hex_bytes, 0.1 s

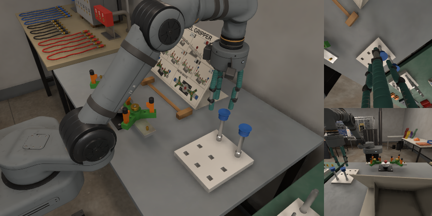R 186 486 636, -1 100 0, 83 1 56, 58. Base. Camera 1523, 0 63 78, 100 0 0

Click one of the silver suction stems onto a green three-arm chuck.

7D982B8388008008008CF800800800
